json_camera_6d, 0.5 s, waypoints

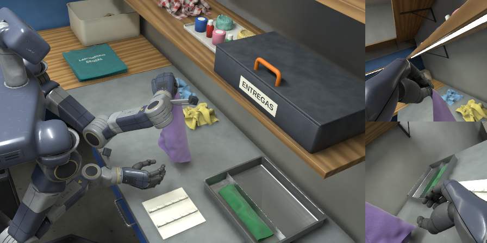R -91 158 1399, 63 -31 71, 76 42 -49, 28, tips 15 25 124, 21 69 125, 4 68 126, -12 69 122, -28 71 109. L -29 -117 1355, 20 9 97, 16 98 -12, 0, tips 14 -43 124, 22 -49 125, 5 -47 126, -13 -47 122, -28 -49 109. Base. Camera 1126, 4 -79 -62
{"right": {"position": [-0.091, 0.158, 1.399], "rotation": [0.150, -0.853, -0.499, 0.761, 0.422, -0.492], "gripper": 0.028, "thumb": [0.015, 0.025, 0.124], "index": [0.021, 0.069, 0.125], "middle": [0.004, 0.068, 0.126], "ring": [-0.012, 0.069, 0.122], "little": [-0.028, 0.071, 0.109]}, "left": {"position": [-0.029, -0.117, 1.355], "rotation": [0.967, -0.177, -0.186, 0.155, 0.980, -0.123], "gripper": 0.000, "thumb": [0.014, -0.043, 0.124], "index": [0.022, -0.049, 0.125], "middle": [0.005, -0.047, 0.126], "ring": [-0.013, -0.047, 0.122], "little": [-0.028, -0.049, 0.109]}, "base": [0.000, 0.000, 0.000]}

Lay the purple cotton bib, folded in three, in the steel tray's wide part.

{"right": {"position": [-0.096, 0.155, 1.405], "rotation": [0.150, -0.853, -0.500, 0.749, 0.428, -0.506], "gripper": 0.028, "thumb": [0.015, 0.026, 0.124], "index": [0.021, 0.068, 0.125], "middle": [0.004, 0.068, 0.126], "ring": [-0.012, 0.069, 0.122], "little": [-0.028, 0.071, 0.109]}, "left": {"position": [-0.029, -0.117, 1.354], "rotation": [0.961, -0.249, -0.124, 0.235, 0.965, -0.118], "gripper": 0.000, "thumb": [0.019, -0.073, 0.108], "index": [0.018, -0.031, 0.117], "middle": [0.005, -0.038, 0.120], "ring": [-0.013, -0.047, 0.122], "little": [-0.028, -0.050, 0.109]}, "base": [0.000, 0.000, 0.000]}
